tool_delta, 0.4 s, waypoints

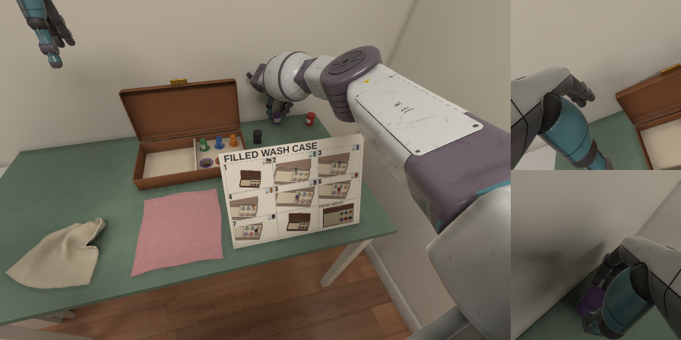R 104 590 909, -5 99 10, 83 -1 55, 50, tips 21 23 153, 30 93 155, 5 93 154. L -447 178 535, 0 100 0, 39 0 -92, 119, tips 22 14 152, 30 -130 154, 6 -130 154. Base. Head -23 48. Camera 653, 0 74 67, 100 0 0

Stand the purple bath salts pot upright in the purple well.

R500500504500501500501t500500500i500500500m500500500 L500501499 B500500500
